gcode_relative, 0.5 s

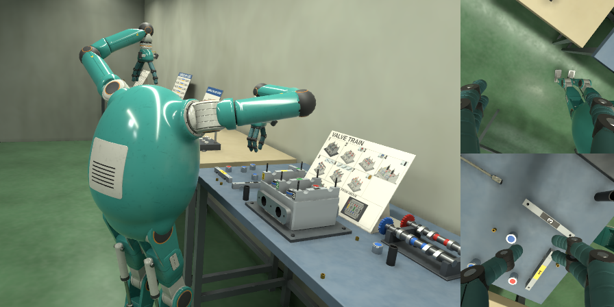R 390 -217 1032, -1 -1 -100, -100 -6 1, 38, tips 0 -28 145, 12 27 147, -12 27 147. L 337 429 1256, 0 0 -100, 0 -100 0, 126, tips 0 75 145, 12 -74 147, -12 -74 147. Base. Camera -1003 -1058 1400, 79 56 -24, 59 -81 7

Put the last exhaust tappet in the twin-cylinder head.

T1 G91 G1 X46.2 Y96.6 Z-37.8 A0.0 B-0.1 C9.2 S37.7
